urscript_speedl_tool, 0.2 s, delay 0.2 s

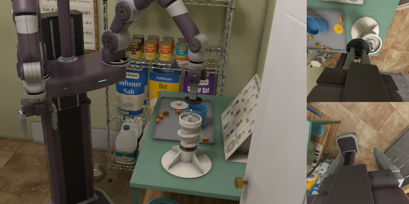R -386 695 1120, 0 100 0, -84 0 -55, 94. L 187 659 1362, 0 100 0, -22 0 -97, 22. Base. Camera 968, 1 46 89, 100 -3 0

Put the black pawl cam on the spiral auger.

speedl(in_tool([0.000, 0.000, 0.000, 0.00, 0.00, 0.00]), a=5) # right
rq_move(0) # right
speedl(in_tool([-0.004, 0.122, 0.006, 0.00, 0.00, 0.00]), a=5) # left
rq_move(255) # left
set_base([0.000, 0.000, 0.00])
